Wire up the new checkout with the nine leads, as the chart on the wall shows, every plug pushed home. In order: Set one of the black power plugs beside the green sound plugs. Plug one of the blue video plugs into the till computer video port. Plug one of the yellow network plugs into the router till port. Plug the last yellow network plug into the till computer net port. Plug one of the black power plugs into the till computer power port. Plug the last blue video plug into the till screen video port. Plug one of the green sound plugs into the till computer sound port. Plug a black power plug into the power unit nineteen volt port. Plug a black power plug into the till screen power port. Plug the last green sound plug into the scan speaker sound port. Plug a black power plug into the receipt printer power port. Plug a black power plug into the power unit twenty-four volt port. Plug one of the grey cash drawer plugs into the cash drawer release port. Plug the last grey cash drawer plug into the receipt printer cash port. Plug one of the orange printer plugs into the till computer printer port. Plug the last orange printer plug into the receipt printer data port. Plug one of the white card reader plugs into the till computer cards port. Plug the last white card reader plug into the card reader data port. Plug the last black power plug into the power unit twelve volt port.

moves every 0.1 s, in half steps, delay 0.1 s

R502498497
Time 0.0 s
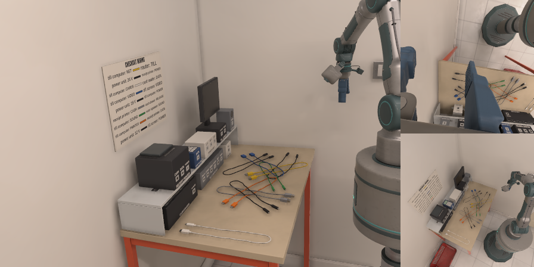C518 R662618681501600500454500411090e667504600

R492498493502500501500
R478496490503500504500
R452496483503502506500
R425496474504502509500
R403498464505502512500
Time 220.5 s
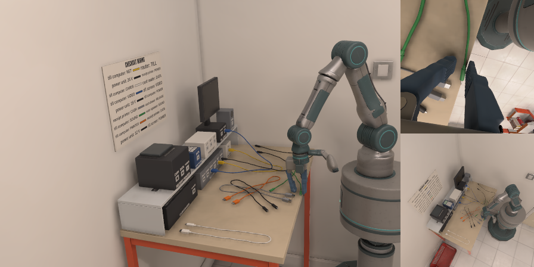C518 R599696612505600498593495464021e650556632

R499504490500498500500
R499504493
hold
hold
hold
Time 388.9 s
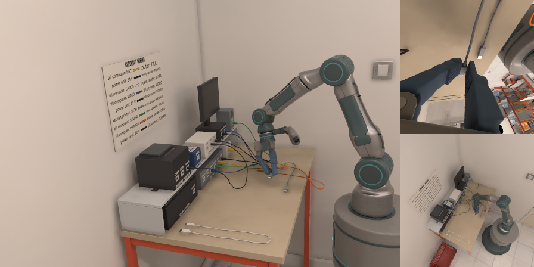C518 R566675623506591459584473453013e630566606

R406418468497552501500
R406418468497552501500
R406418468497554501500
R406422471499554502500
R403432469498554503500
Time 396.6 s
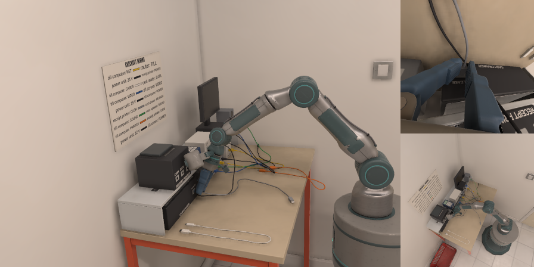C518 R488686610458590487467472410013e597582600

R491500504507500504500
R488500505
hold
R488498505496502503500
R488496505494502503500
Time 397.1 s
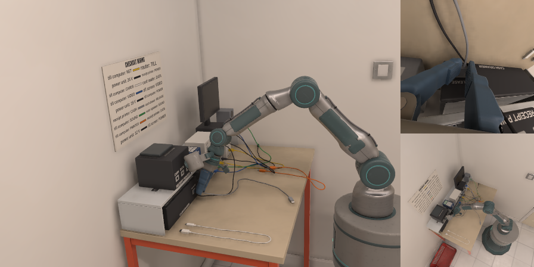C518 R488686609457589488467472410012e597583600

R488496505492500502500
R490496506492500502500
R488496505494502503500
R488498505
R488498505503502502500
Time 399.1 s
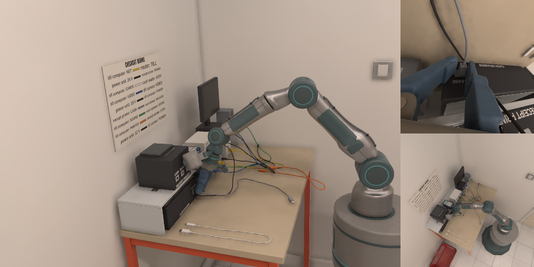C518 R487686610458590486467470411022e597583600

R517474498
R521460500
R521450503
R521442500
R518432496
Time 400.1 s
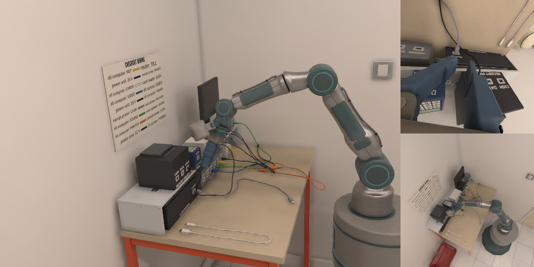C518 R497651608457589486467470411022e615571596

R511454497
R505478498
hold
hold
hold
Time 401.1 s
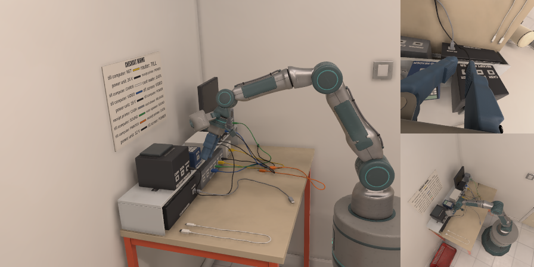C518 R495645599457589486467470411022e614569587

B495553500
B495550500
B496541500
B497526500
hold
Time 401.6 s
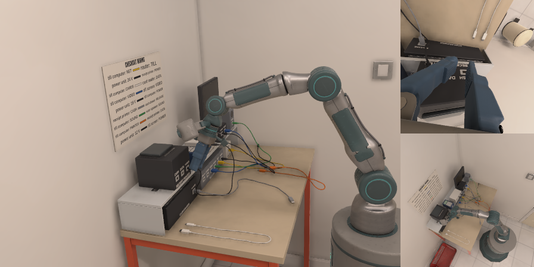C518 R486646577458590486467471410022e605570566

R506496506
hold
hold
hold
hold
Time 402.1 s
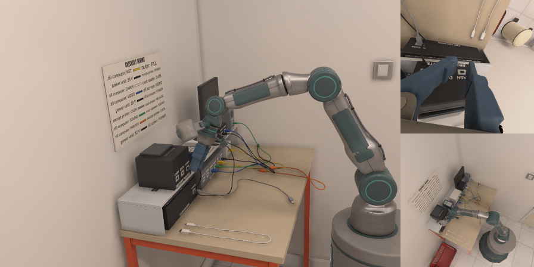C518 R486646578457589486467470411022e605569566

hold
R528498504499484497515
R557500509498466495500
R593500517499446493500
R616500521501432489500
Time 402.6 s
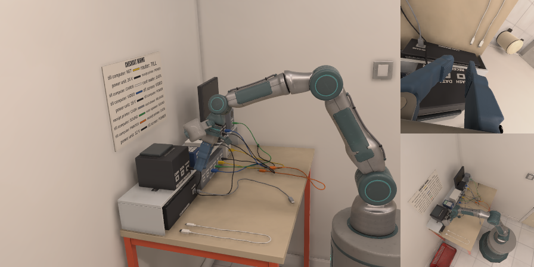C518 R500646580466591475492471405037e609568568

R625500522501428487500
R621502521501430487500
R618510522503430486500
R617520524507430488500
R615534523507430488500
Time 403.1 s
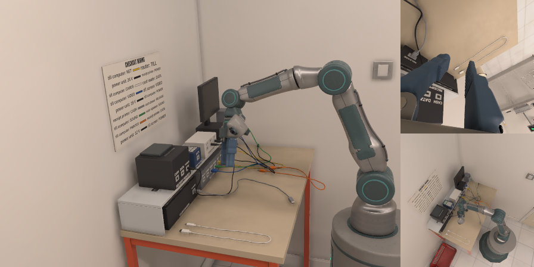C518 R527649585492594466543473414037e617565570

R613544524509430489500
R612552525510430490500
R612554525510432490500
R612556525512432491500
R611556527513432493500
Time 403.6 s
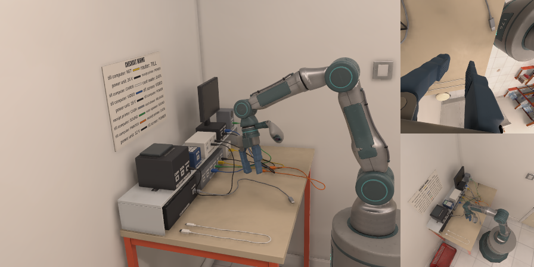C518 R559664592519596479586474457037e623563569

R609554526514430496500
R606554527514432496500
R596558526514438496500
R580560521511448497500
R554550514507464499500
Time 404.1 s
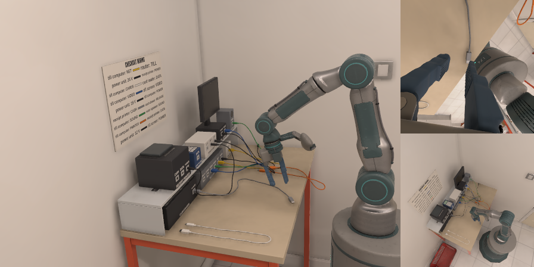C518 R582679598526597500596474505037e633560564

R533536507504478500500
R517520503
R506506501503498499500
hold
hold
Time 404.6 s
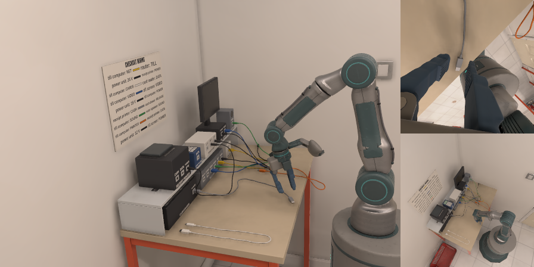C518 R585683599526597503596474511037e634560564

R503506499500498500484
R503518499
R503532502
R503540502
R504538500500498500500
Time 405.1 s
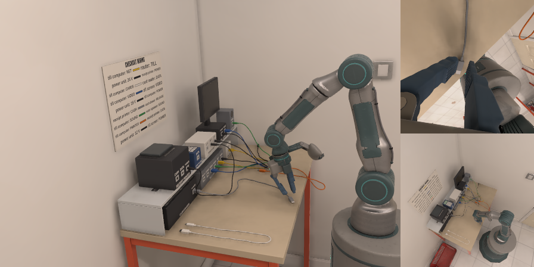C518 R585690600526596503596474512021e630561566

R503532499
R502522501
R502518501
R503510499
R503506499
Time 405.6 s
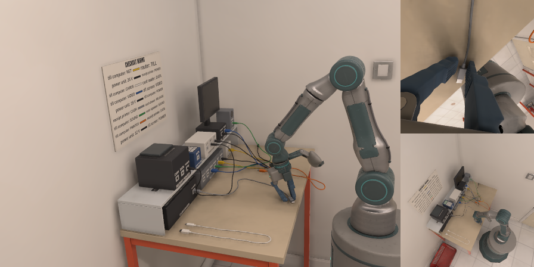C518 R585695600526597503596474512020e626562568

R503506499
hold
R504506497501500498500
hold
hold
R505502496
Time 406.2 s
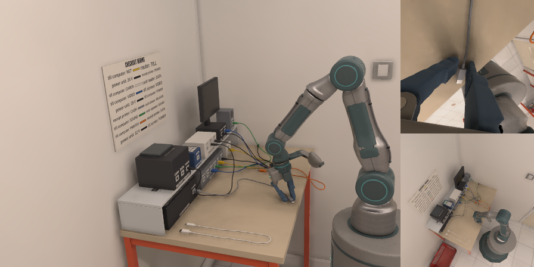C518 R585695600525597504596475512020e626562568

R505500496
R504502493
R505506491
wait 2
R504506493499500497481
hold
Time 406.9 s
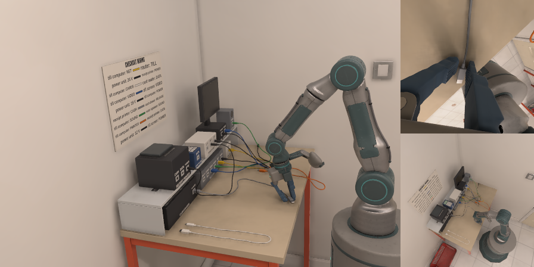C518 R585695600525597504596475511019e626562568

hold
hold
R506504494
hold
hold
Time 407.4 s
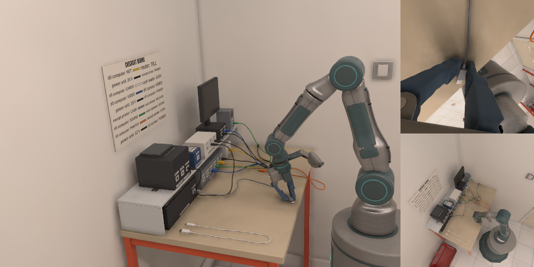C518 R585695599526597504596474512014e625562568

hold
R505496496
R503484495
R491460495500506500500
R474438493500516500500
R451428484500532500500
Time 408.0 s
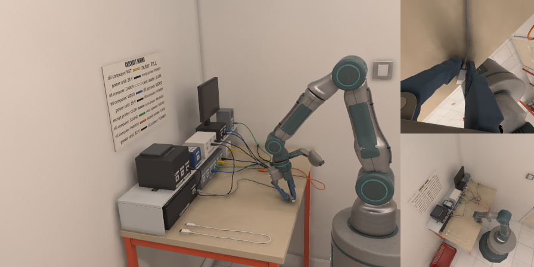C518 R583688598526596503596474507014e629561566

R429428479500546500500
R412428474498556499500
R404428472498560499500
R400428470497562501500
R401428468497564501500
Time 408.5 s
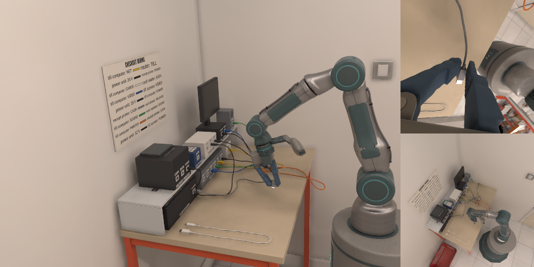C518 R561670592525596491588473461014e622563567

R400428470499564502500
R398428469499564502500
R398430469497564501500
R397432470497564501500
R395446471499564502500
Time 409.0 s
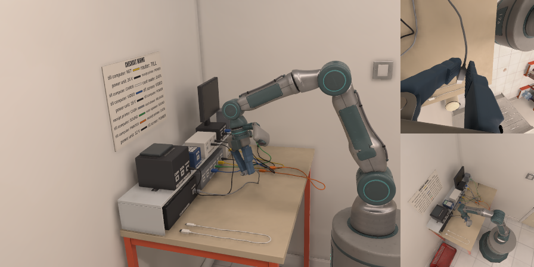C518 R537654585517596479557473422014e611567569

R392460468498566503500
R388478467498566503500
R383490467498568503500
R376506468499570502500
R372516470498572503500
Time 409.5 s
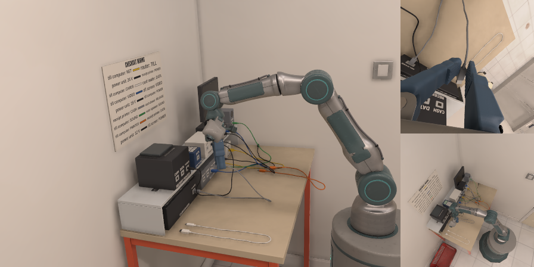C518 R504647576501596473497473404014e595576570

R385530480498562503500
R410538489498546503500
R446532498500526504500
R477518503
R495504504
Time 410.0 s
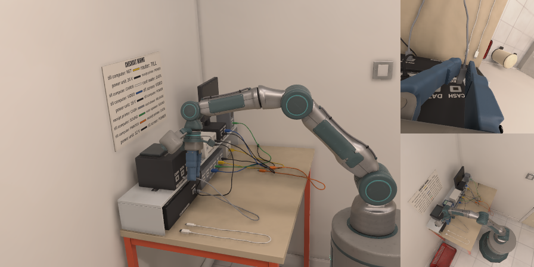C518 R484655573491596474465472410014e583585570

hold
hold
hold
hold
R497496505
R489496508499500502500
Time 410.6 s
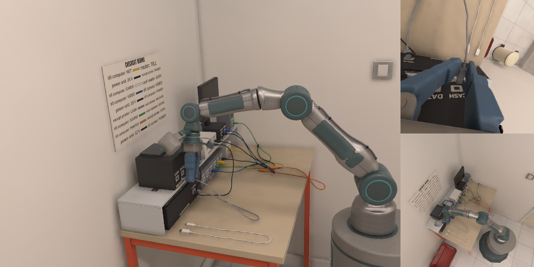C518 R483655574490596474465472410014e583585571

R483498509
R482502508498500503500
R486502504
R494502503
R497500501
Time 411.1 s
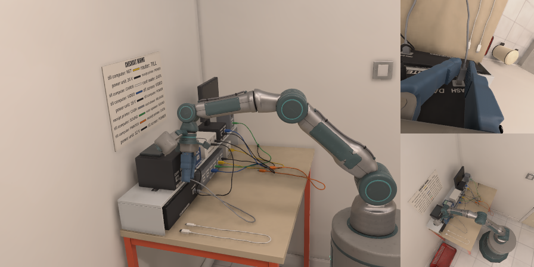C518 R479656575488596473466471411014e580588572

R497500501
R496500503
hold
R498498503
hold
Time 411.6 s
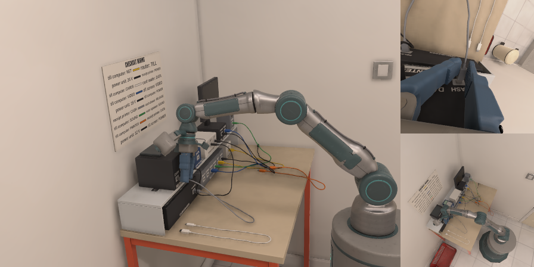C518 R478656576488596473466471411014e579589572

hold
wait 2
R502498501
R498498503
R493498505
R489498508
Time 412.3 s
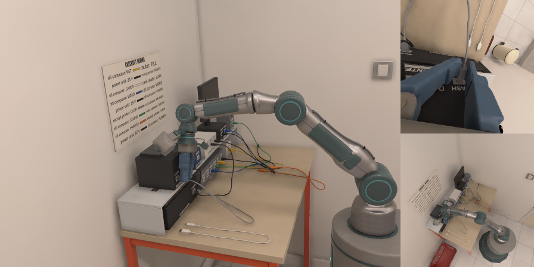C518 R478656576489596473465471411014e578590572

R484498507
R483498509
R489498508
hold
R493498505
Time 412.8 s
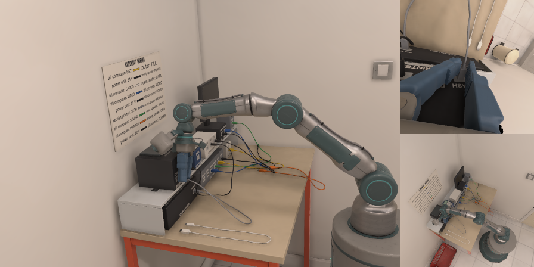C518 R476656576490596473465471411014e575593573

hold
R495498504
hold
hold
R501498503
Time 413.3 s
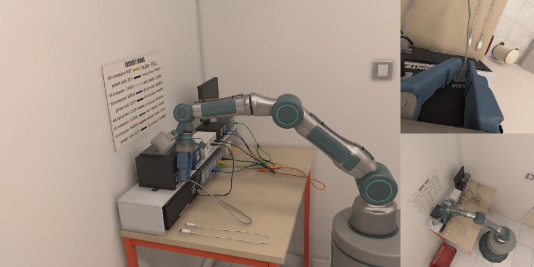C518 R476656576489596473465471411014e576593573

R504498500
hold
hold
hold
R506496501500500500510
R506496501500500500508
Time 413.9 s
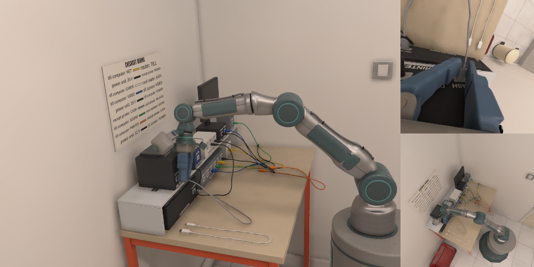C518 R476656576488596473466471411014e577591573

hold
hold
R503498502
hold
R503488504
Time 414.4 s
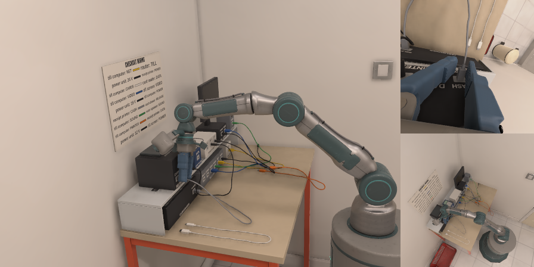C518 R477656576488596473466471411022e577591573

R503470506
R507456513502500501513
R514456517
R534468533501500503500
R563480560502500505500
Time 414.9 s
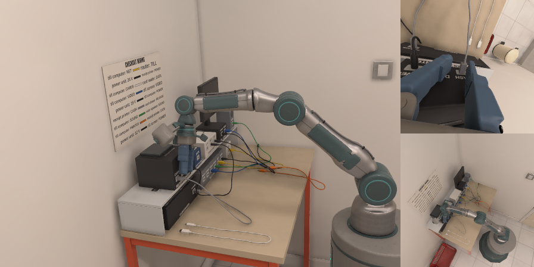C518 R479648581488596474466471410035e580588574

R587486583501498507500
R596492590502498508500
R596496590503498506500
R595496589503498506500
R593498588503498506500
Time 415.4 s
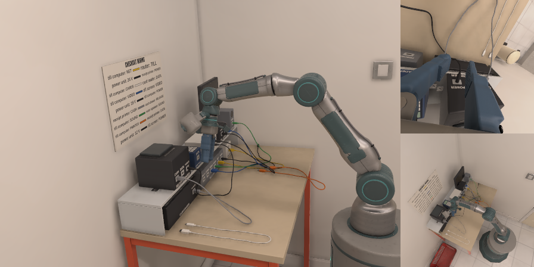C518 R503646603481595475470470409035e601574579

R593502588503498506500
R592510585503496506500
R590520584503496506500
R589528584503498506500
R587534583503498506500
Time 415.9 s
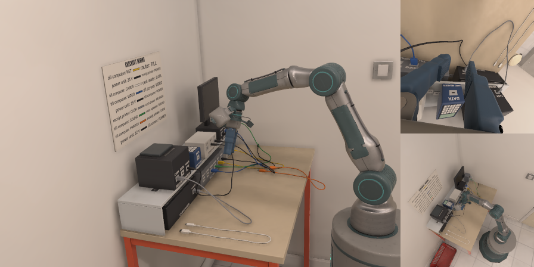C518 R527651625475594476474470408035e616568583

R586538580504498505500
R586542580504498505500
R586542580503498506500
R586540580503498506500
R586540580503498506500
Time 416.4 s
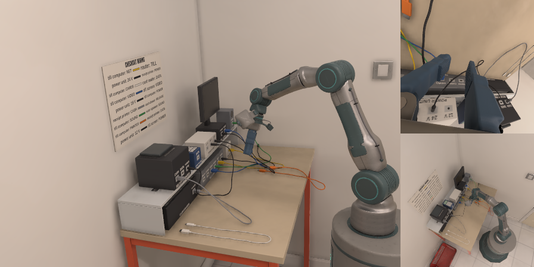C518 R551663649468592477479470407035e623568591

R585540582503500506500
R586540580503500506500
R586540580503498506500
R580542574504498505500
R572546568503498504500
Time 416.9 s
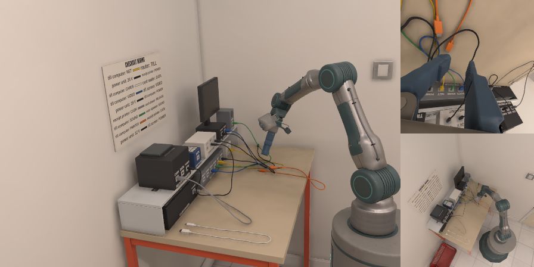C518 R573674670462590478483470406035e629573603

R554546551
R535540531502500501500
R517526511502500501500
R506510501
hold
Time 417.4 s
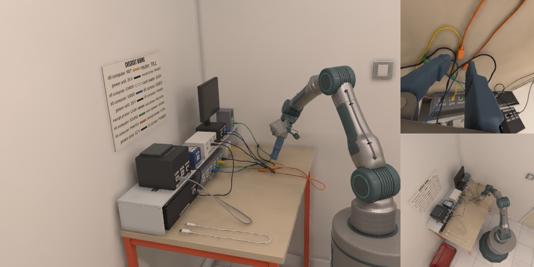C518 R580682676461589478484470406035e631577611

R501496498
hold
hold
hold
R497496496
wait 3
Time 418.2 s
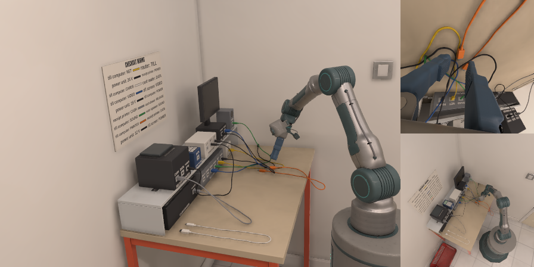C518 R579682676461590479483470406035e631577611

R502506497500498500482
R501516494
R501530494500496500500
R499540493502496501500
R500540496502496501500
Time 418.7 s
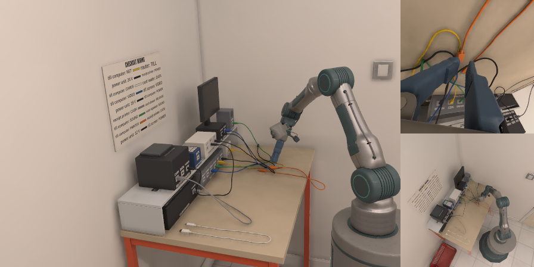C518 R579689675462590478486471405017e630579613

R500530496
R502522497
R500516496
R501510498
R501504498
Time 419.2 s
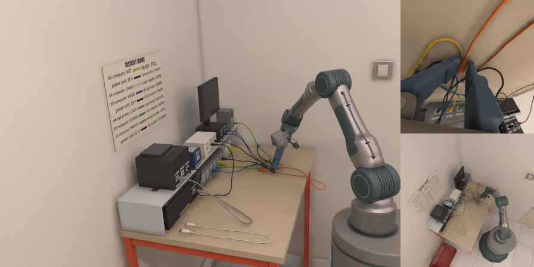C518 R579694675462590478487471405017e629581616

hold
hold
R501502498500500500492
R501502498500500500492
R501502498498500499492
hold
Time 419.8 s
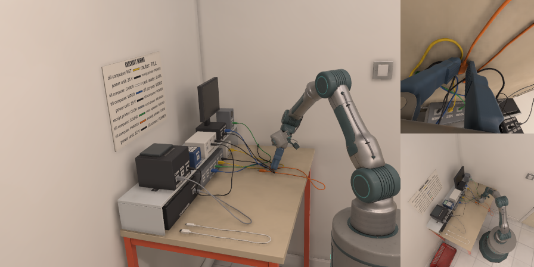C518 R579694675462590477487470405015e629581616

hold
hold
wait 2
R500492496
R498480495
R491456491
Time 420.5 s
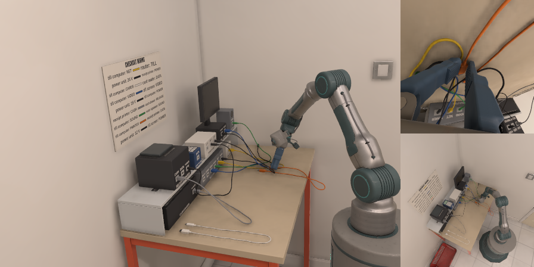C518 R579693675462590477487470405015e629580615

R481436485502502501500
R460424473500504500500
R442420461500506500500
R428418453499506502500
R421418449499506502500
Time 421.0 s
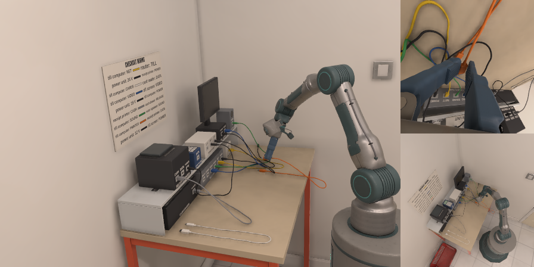C518 R565672666461590479482471406015e628573604

R419418448497506501500
R417418447497506501500
R419418448498506503500
R418422445498508503500
R416432444499508502500
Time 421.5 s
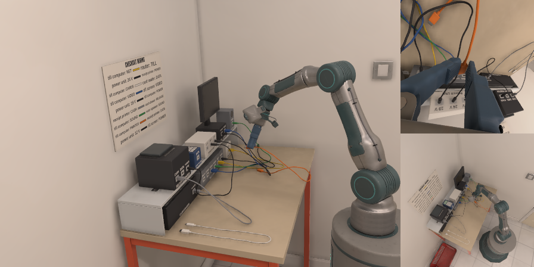C518 R546654655460590481477470408015e624569592

R411446442499508502500
R405466440499506502500
R403488439498508503500
R412520444498508503500
R428546453498506503500
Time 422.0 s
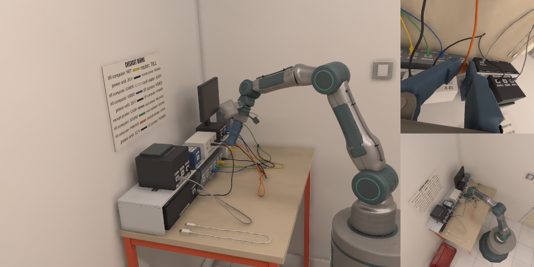C518 R521648640458589483470469410015e616570588

R448578466499506502500
R465600476499506502500
R475612484499506502500
R478608490
R479592497502504501500
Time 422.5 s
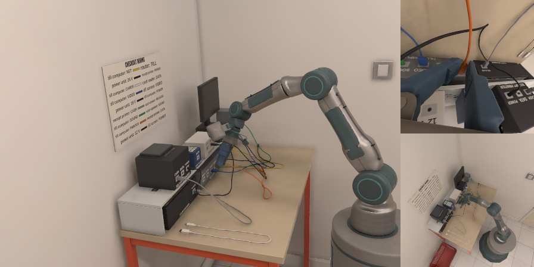C518 R511673634457589483467467412015e606575591

R480572503
R486544504
R493522505
hold
R500500500
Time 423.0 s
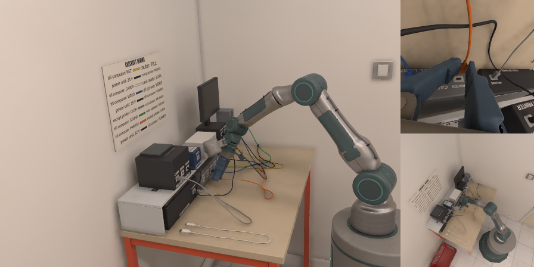C518 R507684635457589485466468412015e601580594

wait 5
R503498499
hold
hold
hold
hold
